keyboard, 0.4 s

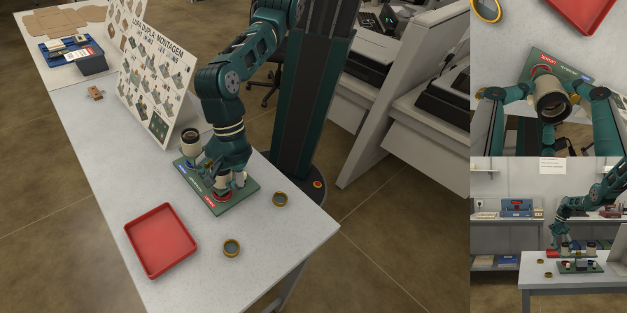R -26 485 404, -17 96 22, -57 -27 77, 50, tips 0 -33 152, 29 17 152, -28 16 152. Base. Camera 588, 1 73 69, 100 -1 0

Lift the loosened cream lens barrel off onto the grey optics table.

> w1 q49 x15 index -1 -1 0 middle 1 0 0
